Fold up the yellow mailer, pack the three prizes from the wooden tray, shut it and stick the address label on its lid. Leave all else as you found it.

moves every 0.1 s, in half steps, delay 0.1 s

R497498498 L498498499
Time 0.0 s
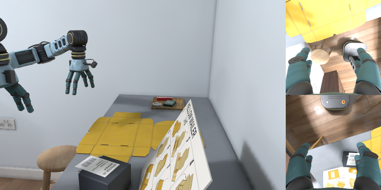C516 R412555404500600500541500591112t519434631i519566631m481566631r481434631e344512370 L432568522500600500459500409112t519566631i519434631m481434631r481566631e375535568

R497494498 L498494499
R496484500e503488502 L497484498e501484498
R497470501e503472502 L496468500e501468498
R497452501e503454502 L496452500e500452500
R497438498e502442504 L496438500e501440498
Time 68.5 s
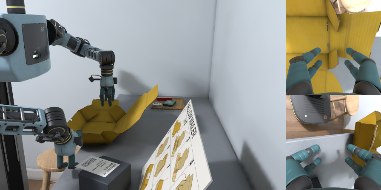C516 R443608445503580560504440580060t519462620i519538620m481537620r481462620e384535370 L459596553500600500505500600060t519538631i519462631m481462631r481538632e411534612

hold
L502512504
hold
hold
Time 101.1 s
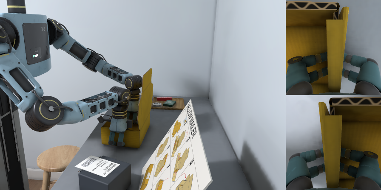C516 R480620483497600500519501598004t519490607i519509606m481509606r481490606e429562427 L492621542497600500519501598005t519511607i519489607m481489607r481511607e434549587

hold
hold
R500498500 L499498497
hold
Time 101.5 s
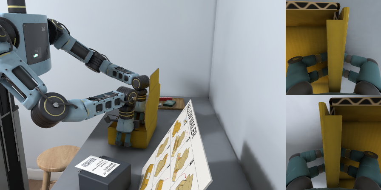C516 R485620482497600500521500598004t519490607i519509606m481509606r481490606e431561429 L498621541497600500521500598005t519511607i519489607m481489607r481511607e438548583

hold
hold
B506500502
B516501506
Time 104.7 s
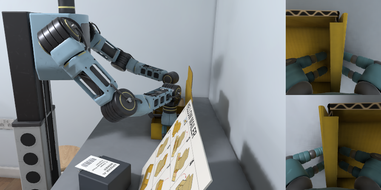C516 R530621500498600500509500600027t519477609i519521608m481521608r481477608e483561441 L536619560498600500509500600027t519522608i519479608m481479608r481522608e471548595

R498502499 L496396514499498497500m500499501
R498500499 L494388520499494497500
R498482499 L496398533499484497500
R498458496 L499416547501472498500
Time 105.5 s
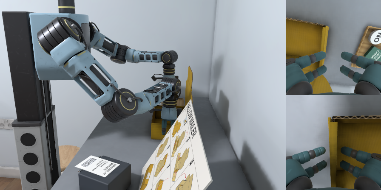C516 R530612500498600501509499600030t519477609i519522609m481522609r481477609e484560439 L536594570500600500488500599029t519523609i519477609m481477609r481523609e467540605

R486394458502476494500 L508490592500430500500
R486414444503462492500e512476432 L508490592501430498500
R483438430504448490500e508470408 L508490592501430498500
R479458421503436488500e498470395 L506490591503430499500
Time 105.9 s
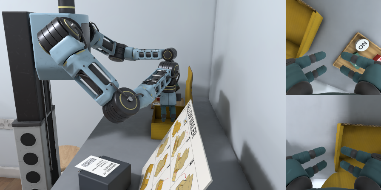C516 R528595495502600502499498600030t519477609i519522609m481522609r481477609e486558432 L537592585500600500453500588029t519523609i519477609m481477609r481523609e464538609

R474478422504430486500 L506492591502430501500
R471494427505426484500 L506492591500430500500
R466508434503426483500 L508492592501432498500
R465516443503430483500 L507492587501434498500
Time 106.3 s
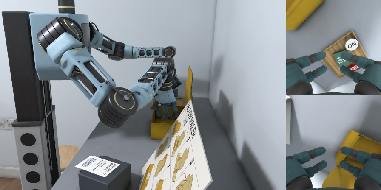C516 R525590482510599507459497591030t519477609i519522609m481522609r481477609e482553411 L539591601500600500420500561029t519523609i519477609m481477609r481523609e463536611

R472514459501450487500 L504492564501452498500
hold
R490504489499488497500
hold
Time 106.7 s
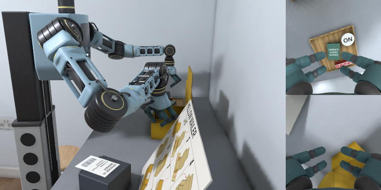C516 R521592476514598511437500578030t519477609i519522609m481522609r481477609e478551403 L540590611500600500408500540029t519523609i519477609m481477609r481523609e463535611

hold
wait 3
R498498496
hold
hold
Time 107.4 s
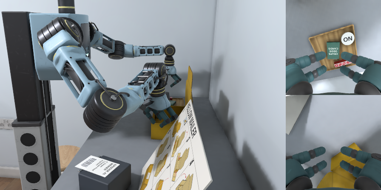C516 R521593476514598511436500577030t519477609i519522609m481522609r481477609e478551403 L540590611501600500408500538029t519523609i519477609m481477609r481523609e463535611

R497498498 L497498498
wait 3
Lt500502502i500499502m500499502r500501502
Lt500510512i500490512m500490512r500509512
Lt500523520i500475521m500475521r500525521
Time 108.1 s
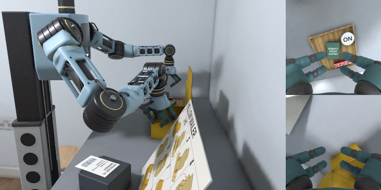C516 R520592476514598511436500577030t519477609i519522609m481522609r481477609e478551402 L540590611501600500408500538030t519523609i519477609m481477609r481523609e463535611

Lt500535519i500468520m500468520r500532520
Lt500530511i500471512m500471512r500530512
Lt500517503i500478503m500478503r500523503
Lt500508500m500487500r500513500
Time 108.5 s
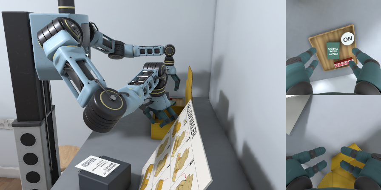C516 R520592476514598511436500577030t519477609i519522609m481522609r481477609e478551402 L540590611501600500408500538101t519561632i519443632m481443632r481557632e463535611

Lt500504499
hold
Rt500499502i500502502m500502502r500499502 Li500499500
Rt500491512i500510512m500510512r500490512
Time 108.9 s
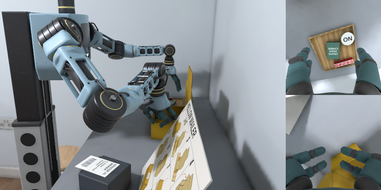C516 R520592476514598511436500577030t519477609i519522609m481522609r481477609e478551402 L540590611501600500408500538112t519566631i519434631m481434631r481566631e463535611

Rt500477520i500525521m500525521r500475521
Rt500464519i500533520m500533520r500468520
Rt500470511i500530512m500530512r500471512
Rt500483503i500523503m500523503r500478503
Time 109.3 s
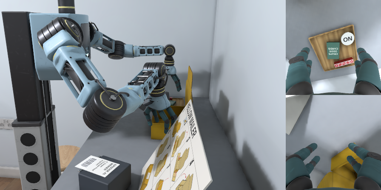C516 R521592476514598511436500577096t519442632i519554631m481554631r481447631e478551402 L540590611501600500408500538112t519566631i519434631m481434631r481566631e463535611

Rt500492500
Rt500496499
Ri500502500m500502500
Rt500510499i500488500m500488500r500511500 L499502502t500489500i500511500m500511500r500489500
Rt500512500r500512500 L500508504t500488500i500512500m500512500r500488500
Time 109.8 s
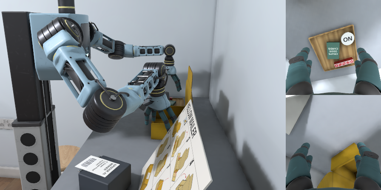C516 R520592476514598511436500577112t519434631i519566631m481566631r481435631e478551402 L540590611501600500408500538112t519566631i519434631m481434631r481566631e463535611

Rt500511500i500489500m500489500r500511500 L501516506t500489500i500511500m500511500r500489500
Rt500511500i500490500m500489500r500510500 L502520508502498501500t500489499i500510499m500510499r500490499
Rt500511500i500489500m500489500r500511500 L504522509t500489500i500510500m500510500r500489500
Rt500511500i500489500m500489500r500511500 L504522509t500490500i500510500m500511500r500489500
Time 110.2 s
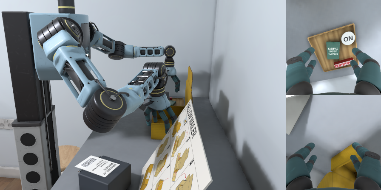C516 R520592476514598511436500577089t519448631i519553632m481553631r481448631e478551402 L540592612500600500408500538089t519552631i519447632m481447632r481553631e463536611

Rt500511500i500490500m500489500r500511500 L504522509501500498500t500495500i500504500m500504500r500495500
Rt500511500i500489500m500489500r500511500 L504522509t500497500i500504500m500504500r500496500
Rt500511500i500489500m500489500r500511500 L502522511i500502500
Rt500512500i500489500m500489500r500511500 L502520511t500495500i500508500m500508500r500492500
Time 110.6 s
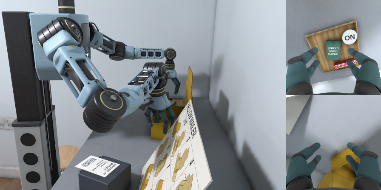C516 R521592476514598511436500577062t519462631i519540632m481540632r481460632e478551402 L541596614500600501407500538071t519543631i519455631m481455631r481544631e464537609

Rt500512500i500488500m500488500r500512500 L502520511t500499500i500501500m500501500r500498500
Rt500506500i500488500m500489500r500511500 L504520509t500501500i500501500m500501500
Rt500505499i500494499m500494499r500506499 L504522509r500502500
Rt500503499i500496499m500497499r500503499 L504522509503500499500m500499500
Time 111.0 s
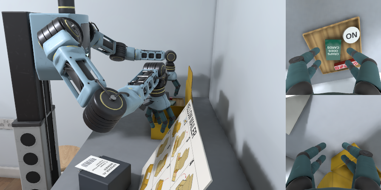C516 R520592476514598511436500577035t519476631i519527632m481527632r481473632e478551402 L542600616501600501407500538066t519541631i519459632m481459631r481540631e465537608

Rt500509498i500490497m500490497r500511497 L504524509
Rt500502500i500496499m500496499r500504499 L504524509
Rt500506498i500489497m500489497r500511497 L502530508
Rt500496501i500503501m500503501r500497501 L501538506
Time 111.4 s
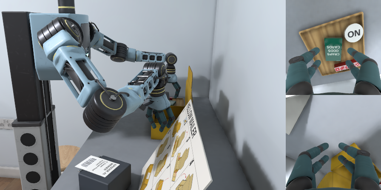C516 R520592476514598511436500577021t519482630i519519630m481519630r481481630e478551402 L543604618501600502407500538067t519542631i519459632m481458631r481541631e467538607

L500548504
Rm500506502r500494502 L500556500
L497552501
L498536499
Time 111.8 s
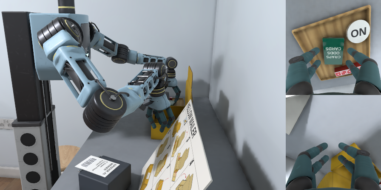C516 R520592476514598511436500577026t519479631i519521631m481521631r481480631e478551402 L543611619501600502407500538067t519542631i519459632m481458631r481542631e469540604

hold
hold
hold
L497498498
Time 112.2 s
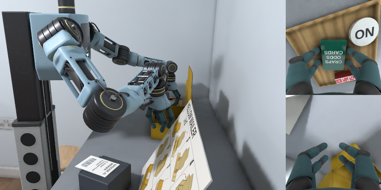C516 R520592476514598511436500577028t519478631i519522631m481522631r481478631e478551402 L543616619501600502407500538067t519542631i519459632m481458631r481542631e470541602

hold
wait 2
Lt500489500i500510500m500510500r500490500
Lt500488500i500511500m500511500r500489500
Lt500488500i500511500m500511500r500489500
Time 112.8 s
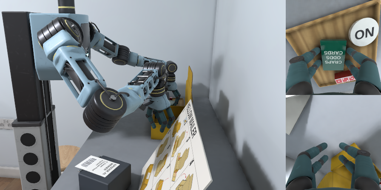C516 R520592476514598511436500577028t519478631i519522631m481522631r481478631e478551402 L543615619501600502407500538058t519537631i519463632m481462632r481538632e470541602

Lt500499499i500503499m500502499r500498499
Lt500494499i500511498m500510498r500491498
Lt500489497i500520496m500518496r500483496
L499486497t500486497i500522495m500521496r500480496
L498460496m500520496
L495430490e484478530
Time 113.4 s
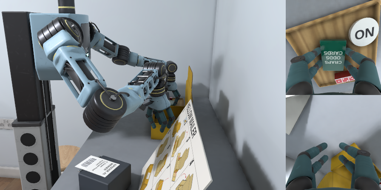C516 R521592476514598511436500577028t519478631i519522631m481522631r481478631e478551402 L543615619501600502407500538052t519534631i519465631m481465631r481534631e470541602

L489402476
L482390458500504500500
L480394435500514500500
L478414411499528502500
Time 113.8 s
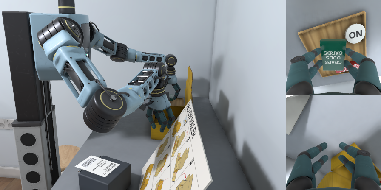C516 R521592476514598511436500577028t519478631i519522631m481522631r481478631e478551402 L542603616501600502408500538052t519533631i519465631m481465631r481534631e466538608

L478442385499546502500
L480468364499560502500
L481484351499570502500
L482492345499574502500
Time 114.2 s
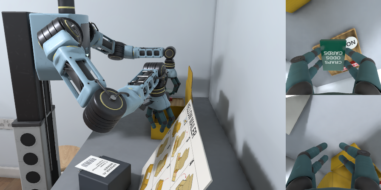C516 R520592476514598511436500577028t519478631i519522631m481522631r481478631e478551402 L540592601502600503417500556052t519533631i519465631m481465631r481534631e463537610

L482496342499576502500
L482496342499576502500
L482496342499576502500
L482496342497576501500
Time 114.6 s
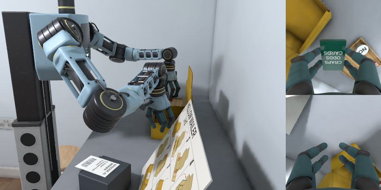C516 R521592476514598511436500577028t519478631i519522631m481522631r481478631e478551403 L537591577502600502445499584052t519533631i519465631m481465631r481534631e466540606

L482496342498576499500
L482502349498572499500
L485514363500566500500
L491538388500554500500
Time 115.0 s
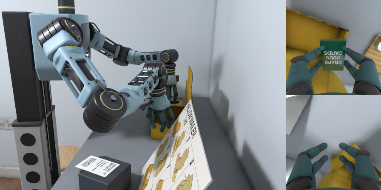C516 R521592476514598511436500577028t519478631i519522631m481522631r481478631e478551403 L535591552502600501483499599052t519533631i519465631m481465631r481534631e473543598

L498570425500538500500
L502594456
L503600481498510499500
L502594494
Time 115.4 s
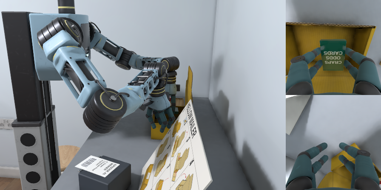C516 R521592475514598511436500577028t519478631i519522631m481522631r481478631e478551402 L534602537502600501509499600052t519533631i519465631m481465631r481534631e477547588

L499580502e495516485
L498562503
L498538503
hold
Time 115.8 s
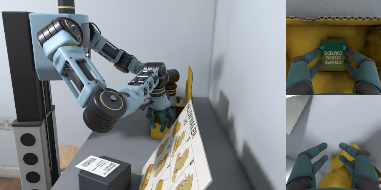C516 R521592475514598511436500577028t519478631i519522631m481522631r481478631e478551402 L535615537502600500510500600052t519533631i519465631m481465631r481534631e476550586

L497506501500500500500
hold
hold
hold
hold
